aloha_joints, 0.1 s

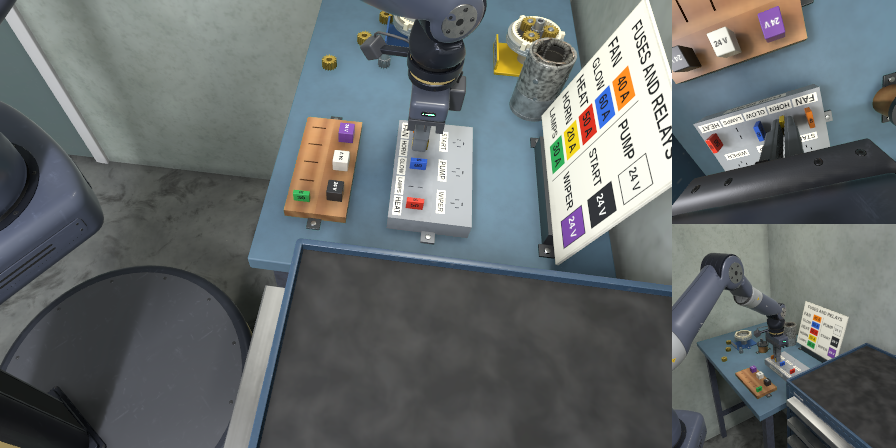R joints 34 66 57 0 57 24, 548 -322 51, 0 0 -100, 84 54 0, 6. Torso joints 495. Base. Camera 86 -571 605, 40 37 -84, 66 -75 -1
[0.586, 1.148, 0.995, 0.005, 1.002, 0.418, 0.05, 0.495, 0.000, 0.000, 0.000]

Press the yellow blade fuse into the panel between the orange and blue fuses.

[0.585, 1.186, 0.982, 0.003, 0.978, 0.419, 0.00, 0.494, 0.000, 0.000, 0.000]
